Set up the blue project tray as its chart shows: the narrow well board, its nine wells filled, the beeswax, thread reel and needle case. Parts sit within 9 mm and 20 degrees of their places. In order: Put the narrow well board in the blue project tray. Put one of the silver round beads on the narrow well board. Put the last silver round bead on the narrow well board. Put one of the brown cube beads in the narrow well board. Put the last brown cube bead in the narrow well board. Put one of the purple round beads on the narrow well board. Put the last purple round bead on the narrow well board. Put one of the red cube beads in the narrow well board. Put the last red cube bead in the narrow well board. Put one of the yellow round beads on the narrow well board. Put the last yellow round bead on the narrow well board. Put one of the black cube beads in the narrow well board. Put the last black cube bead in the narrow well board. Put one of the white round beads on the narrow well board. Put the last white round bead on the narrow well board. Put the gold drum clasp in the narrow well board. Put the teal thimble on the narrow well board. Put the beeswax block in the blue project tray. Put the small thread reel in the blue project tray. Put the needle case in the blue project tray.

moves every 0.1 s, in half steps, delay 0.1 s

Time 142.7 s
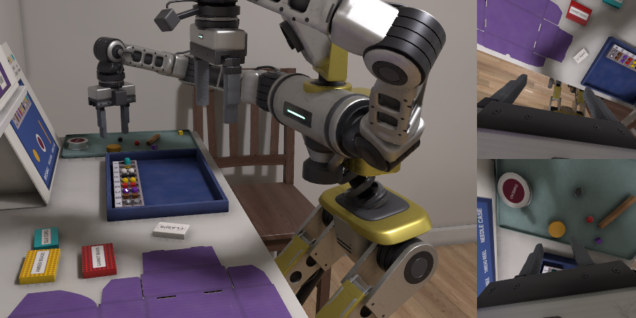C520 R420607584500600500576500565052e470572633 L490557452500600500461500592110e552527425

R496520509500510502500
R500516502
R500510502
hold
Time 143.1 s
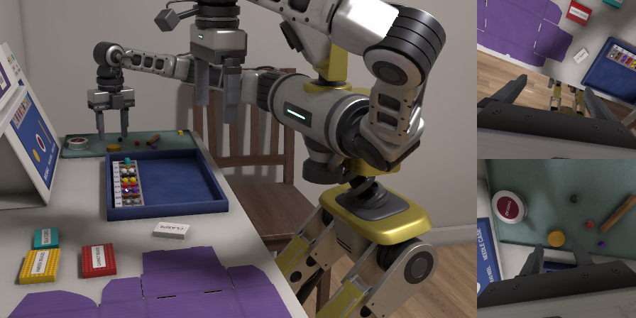C520 R419610587500600500582500557052e471573634 L490557452500600500461500592110e552527425

hold
hold
R500518498
R500536498
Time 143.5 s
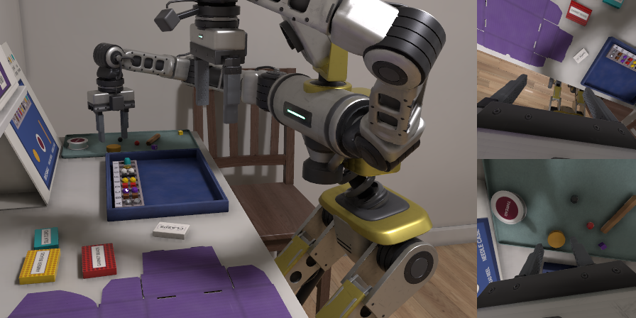C520 R419611587499600500582501557052e471573635 L490557452500600500461500592110e552527425

R500536500
R498524500
hold
R500504500
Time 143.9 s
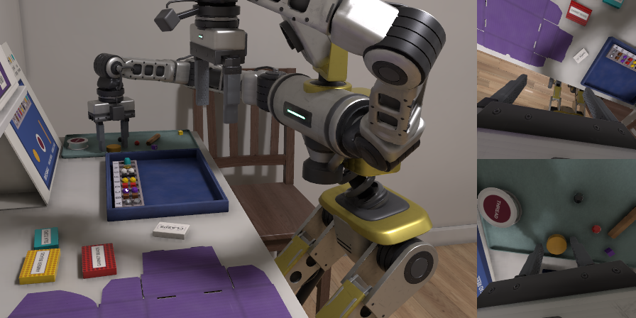C520 R419618587500600500582500557052e472574635 L490557452500600500462500592110e552527425

hold
R500500500500500500460
R500500500500500500460
R500500500500500500462
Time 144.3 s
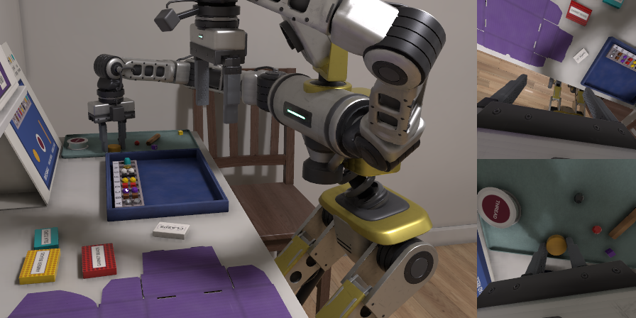C520 R419618587500600500582500557036e472574635 L490557452500600500462500592110e552527425

hold
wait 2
R500478500
R503458497
R515446477
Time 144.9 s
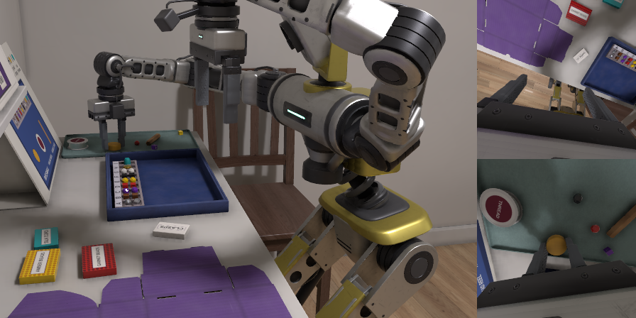C520 R419615587499600500582501557036e472574635 L490557452500600500462500592110e552527425

R530450455
R546466430
R556486414
R563496407e473488465
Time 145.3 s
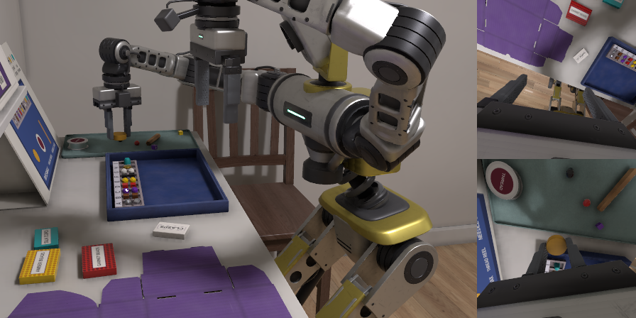C520 R426606576499600500582501557036e469572632 L490557452500600500461500592110e552527425

R564500405
R564500405
R564500405
R561500407
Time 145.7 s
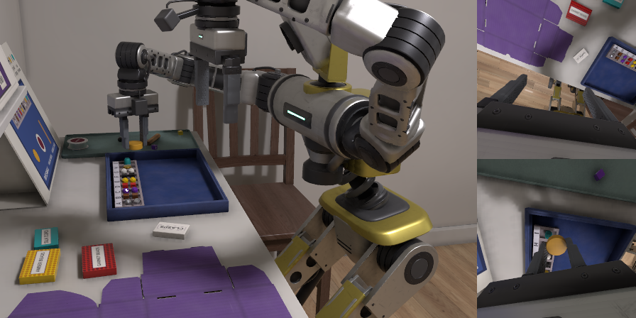C520 R440606556499600500582500557036e463570624 L490557452500600500461500592110e552527425

R561500407
R564500405
R564500405
R564500405e475482409
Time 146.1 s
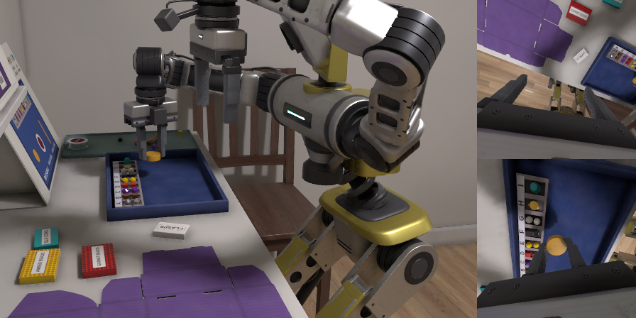C520 R453606536500600500582500557036e455568608 L490557452500600500462500592110e552527425

R561500407
R561502407
R561508409
R549522427
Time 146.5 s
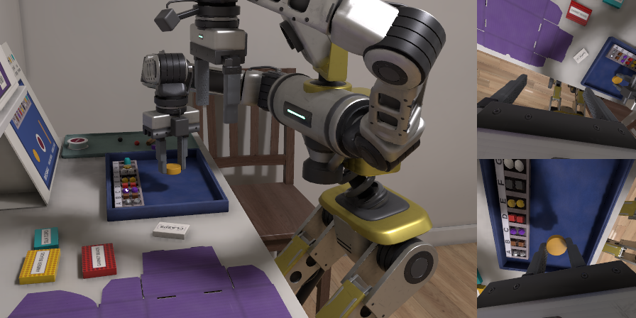C520 R467606516500600500582500557036e450565587 L490557452500600500462500592110e552527425

R533534452
R515536477
R504530493
R500518498
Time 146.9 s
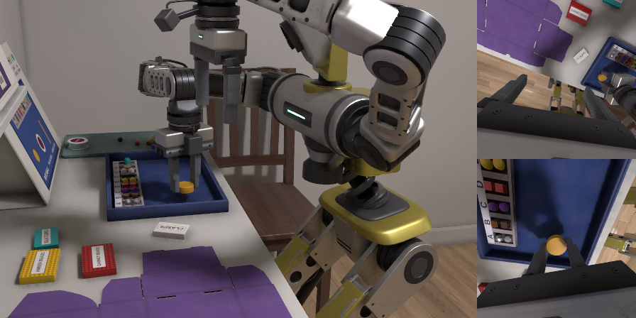C520 R473613507500600500582500557036e450567575 L490557452500600500462500592110e552527425

R500510500
hold
hold
hold
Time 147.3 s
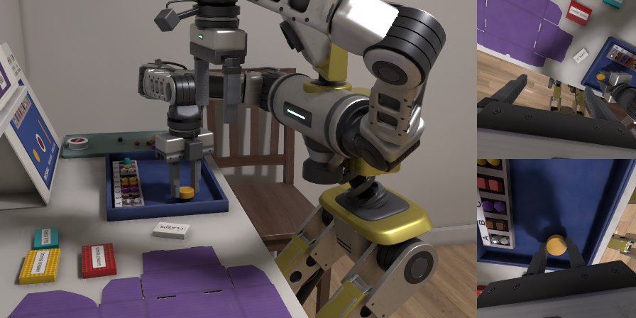C520 R473615507500600500582500557036e450569575 L490557452500600500462500592110e552527425

R500506502
R500514500
R500514500
R500510500500500500512
R500506500
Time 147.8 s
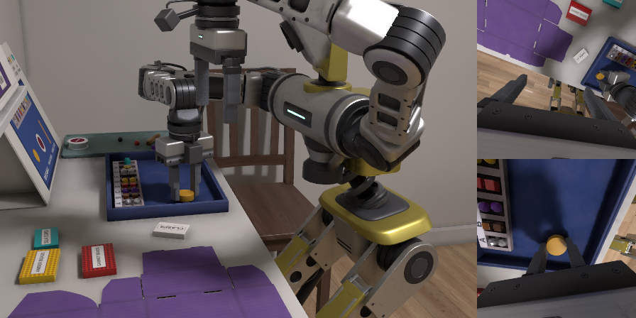C520 R473617507500600500582500557036e450570575 L490557452500600500462500592110e552527425

hold
hold
hold
hold
R502478500
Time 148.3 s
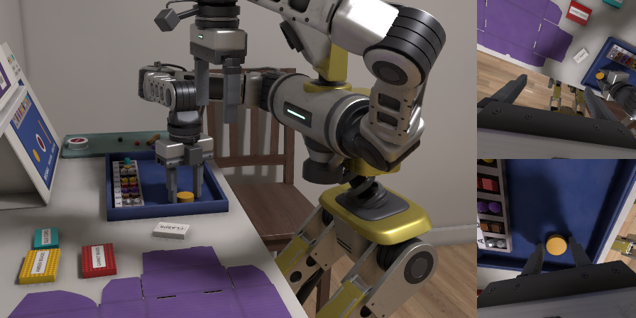C520 R473618507500600500582500557048e450570575 L490557452500600500461500592110e552527425

R497458503500500500522
R482446519
R463450539
R446466560
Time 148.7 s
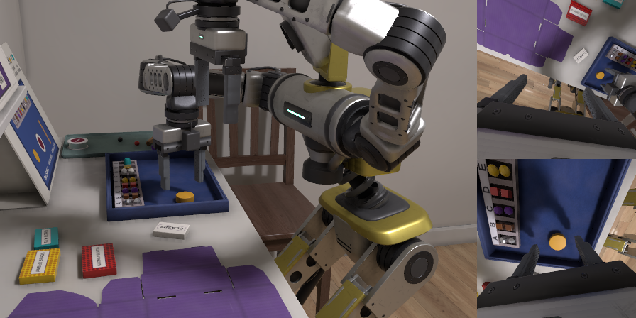C520 R470609509500600500582500557070e450567576 L490557452500600500461500592110e552527425

R435486574
R430498579
R430500579
R430500579e517502580
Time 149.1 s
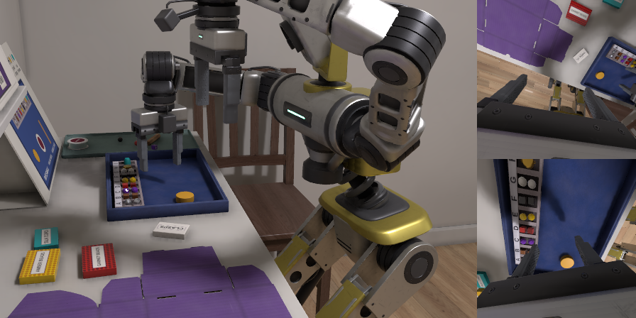C520 R457606525500600500582500557070e451567593 L490557452500600500462500592110e552527425

R429500581
R428500578
R428502578
R430500579
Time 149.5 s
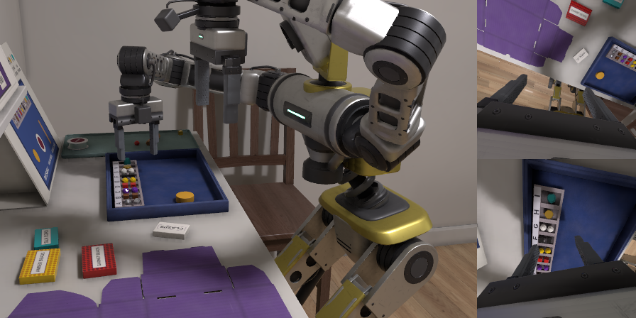C520 R441606542500600500582500557070e455568609 L490557452500600500462500592110e552527425

R430500579
R430500579
R430500579
R430500579
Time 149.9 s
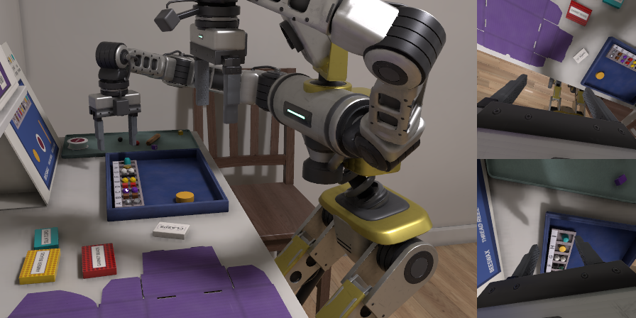C520 R426606559500600500582500557070e460570619 L490557452500600500462500592110e552527425

R428500578
R428500578
R430500579
R430500579
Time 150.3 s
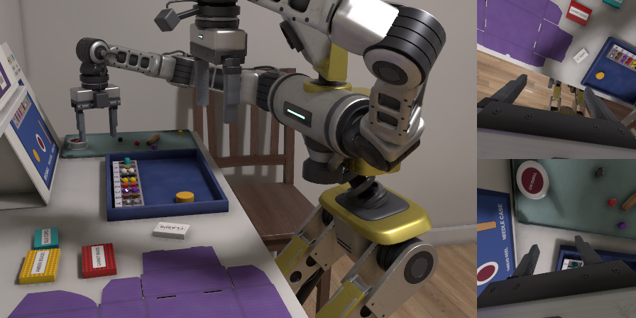C520 R411606576500600499582500557070e462571623 L490557452500600500462500592110e552527425

R430500577
R436502566
R449506554
R468514534
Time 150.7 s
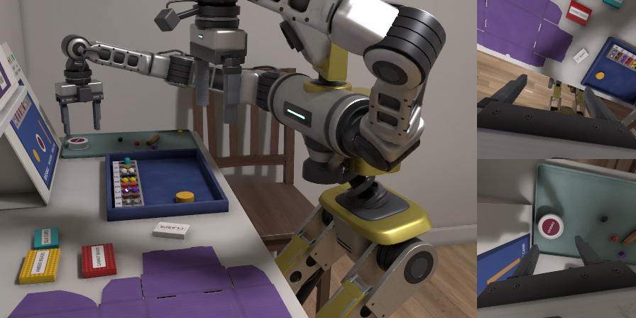C520 R397607591500600499582500557070e461570621 L490557452500600500462500592110e552527425

R482518515
R493514505
R498508502
hold
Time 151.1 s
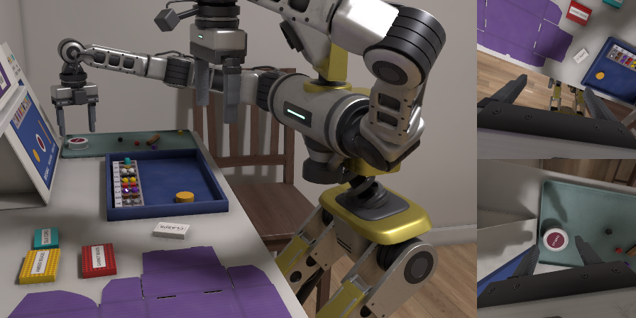C520 R394609595500600500582500557070e460571619 L490557452500600500462500592110e552527425

hold
hold
R500518498
R498534498
R498534500500500498500
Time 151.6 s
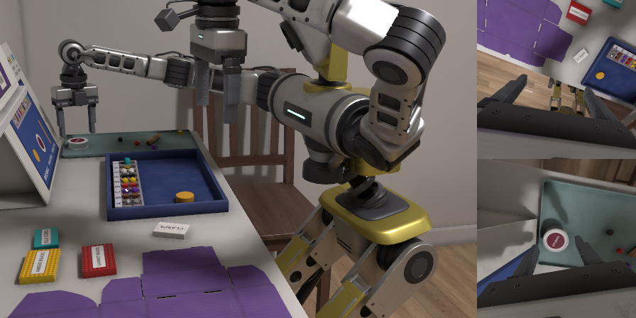C520 R394611595499600500582501557070e460571620 L490557452500600500462500592110e552527425

R500522500
R500512498
hold
hold
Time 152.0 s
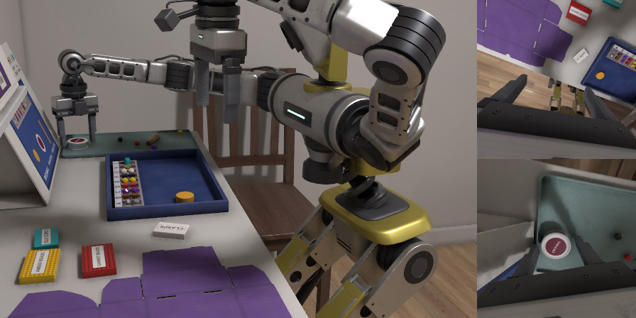C520 R393616594500600500582500557070e460573620 L490557452500600500462500592110e552527425

R500498500500500500460
R500500500500500500460
R500500500500500500460e500492500
R500500500500500500490
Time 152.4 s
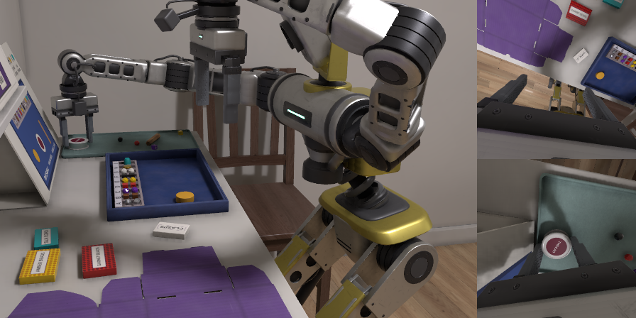C520 R393616594500600500582500557055e460573620 L490557452500600500462500592110e552527425

R500500500500500500490
R500500500500500500490
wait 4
R500480500
R505458497
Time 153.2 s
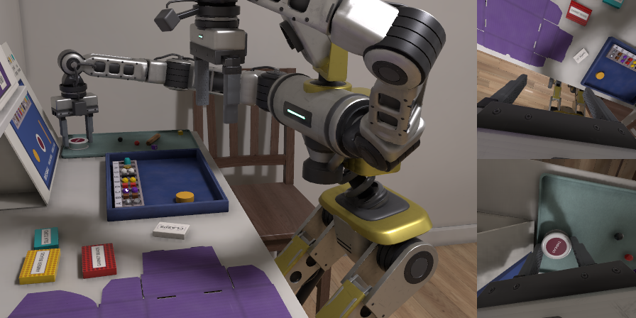C520 R393616594500600500582500557055e460572620 L490557452500600500462500592110e552527425

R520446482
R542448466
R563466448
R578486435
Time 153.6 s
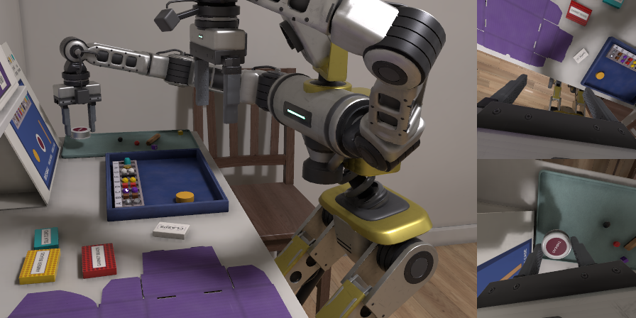C520 R398607591500600500582500557055e461569621 L490557452500600500462500592110e552527425

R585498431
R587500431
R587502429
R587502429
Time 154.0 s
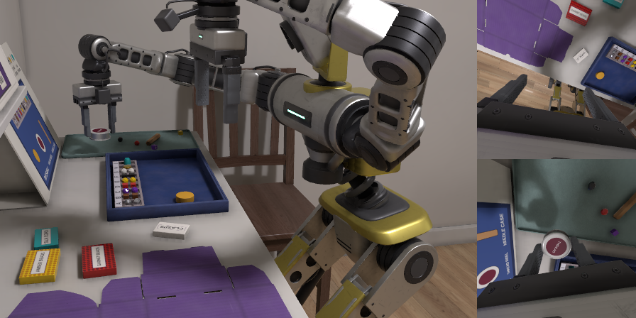C520 R415605577499600501582500557055e464570626 L490557452500600500462500592110e552527425

R585500429
R586500427e489492483
R586502427
R588502427
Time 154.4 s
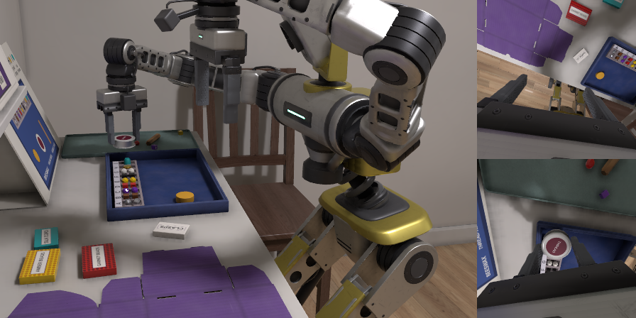C520 R433605562500600500582500557055e463570624 L490557452500600500461500592110e552527425

R588500427
R585500429
R585502429498500500500
R582508432
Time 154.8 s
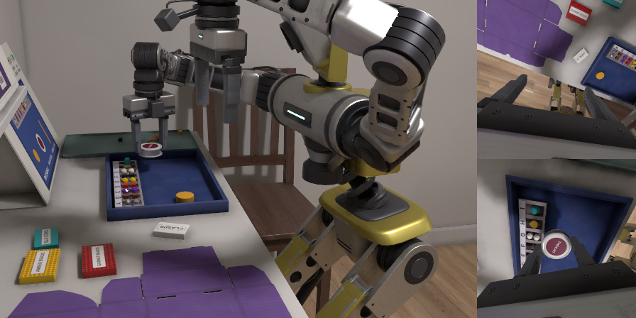C520 R451605546500600501582500557055e458568616 L490557452500600500462500592110e552527425

R565522445e479494444
R545534461e486502462
R523536480
R508530493
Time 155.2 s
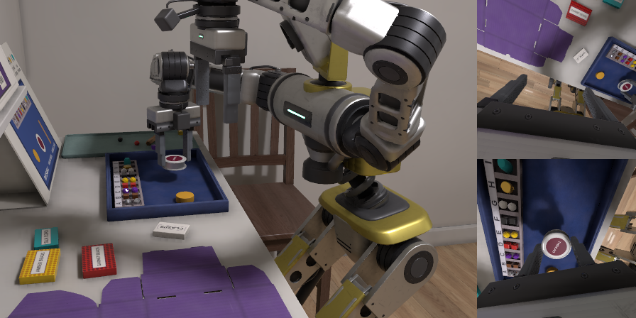C520 R466609535500600500582500557055e453567604 L490557452500600500462500592110e552527425

R500518500
R500510502
hold
hold
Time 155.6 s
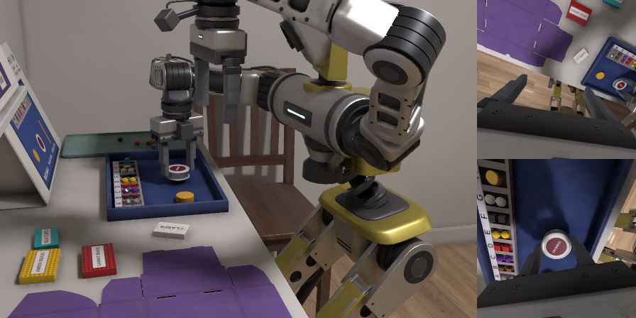C520 R467613534500600500582500557055e453569604 L490557452500600500462500592110e552527424

hold
R500506498
R500514498
R500516500
R500512500500500500511
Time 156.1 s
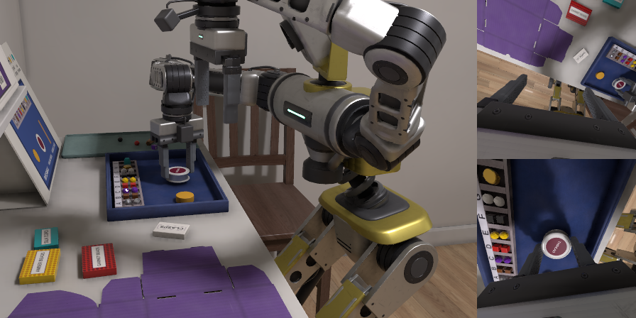C520 R467615534500600500582500557055e453570604 L490557452500600500461500592110e552527424

hold
hold
hold
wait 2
R500478500
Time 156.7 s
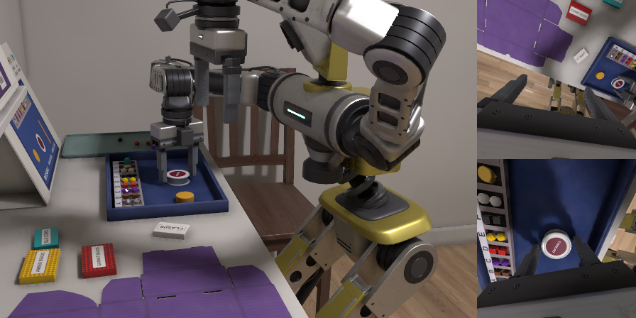C520 R467616534500600500582500557066e453571604 L490557452500600500462500592110e552527424

R499458506500502500460
R492452529500510500500
R481458557500520500500
R474474580500526500500
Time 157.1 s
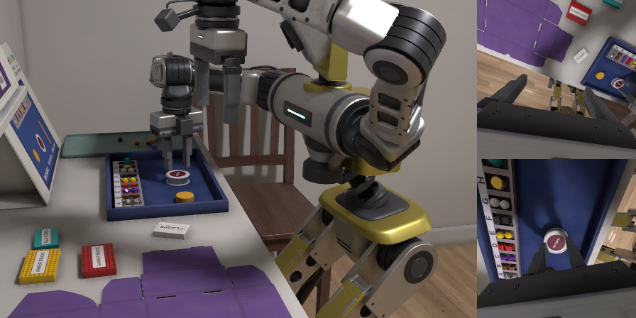C520 R466609536500600500584500555026e454568606 L490557452500600500461500592110e552527424

R470490590500528500500
R469500594502528498500
R469500596502528498500
R471500594500530500500
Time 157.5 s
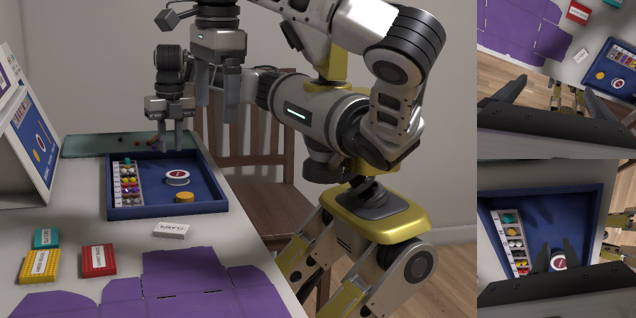C520 R460606554500600500593500537026e463569624 L490557452500600500462500592110e552527424

R471500594500530500500
R469500594502530500500
R469500594502528500500
R469500594502528500500
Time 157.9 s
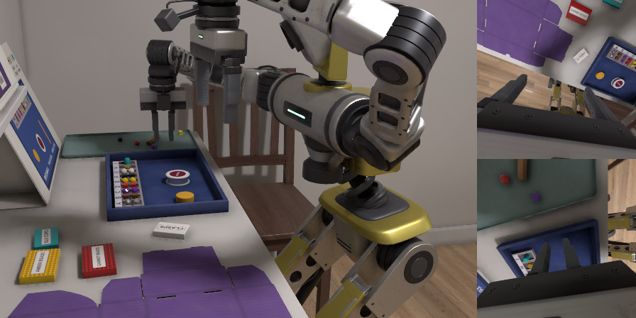C520 R453606575500600500599500515026e477572640 L490557452500600500462500592110e552527424

R469500596500528500500
R469500594500530500500
R470502592502530500500
R473506584502526500500
